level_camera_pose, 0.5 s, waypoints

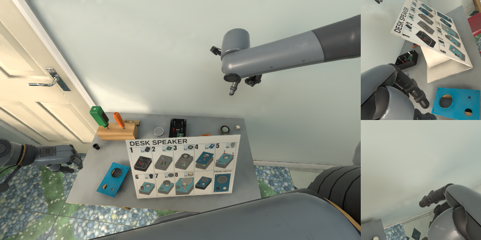R 250 422 467, 9 99 -10, 85 -3 53, 71, tips 17 -13 122, 29 105 124, 6 45 81, -13 40 78. L -390 566 193, 1 100 0, -90 1 -44, 0, tips 24 -32 124, 25 -60 125, 6 -35 77, -12 -33 67. Base. Head -11 54. Camera 760, 0 81 58, 100 0 0
R563605367509599490585497553071t500500500i500500500m500500500r500500500 L402641298501600500410501456000t500500500i500500500m500500500r500500500 B500500500 E500500

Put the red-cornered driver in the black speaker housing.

R563610367509599490585497553056t500510502i499485502m500499495r500500489
